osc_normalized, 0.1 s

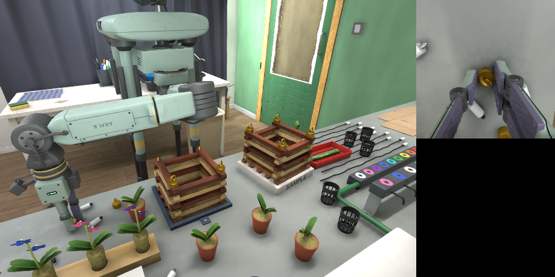R 554 -410 21, 0 0 -100, -99 13 0, 22. Base. Camera 1097 -297 471, -79 41 -46, 47 88 -1

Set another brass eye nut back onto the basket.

[0.000, 0.000, 0.063, 0.000, 0.000, 0.139, 0.73, 0.000, 0.000, 0.000]
